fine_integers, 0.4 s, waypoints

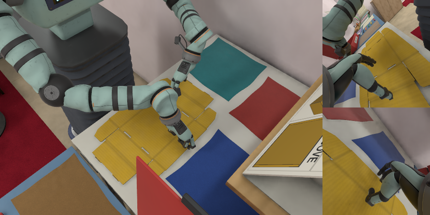R 547 -6 20, -14 0 -99, 99 1 -14, 27, tips 13 12 90, 13 67 91, 5 37 63. L 413 130 63, 0 0 -100, -25 97 0, 81, tips 13 10 103, 18 -89 104, 3 -89 106. Base. Camera 797 -332 780, -42 41 -81, 71 71 -1
54744,-567,1984,-21312,-21638,1599,2727,1329,1171,9030,1308,6650,9129,522,3664,6263,41320,13026,6350,3890,-31170,-12,8060,1315,1014,10286,1784,-8891,10394,307,-8921,10560,0,0,0

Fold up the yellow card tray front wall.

55896,-573,1190,-21330,-21658,1538,2690,1324,1162,9026,1315,6641,9196,524,3665,6273,41326,13025,6335,3889,-31168,-14,8023,1308,984,10283,1782,-8940,10396,308,-8842,10584,-1,-1,0
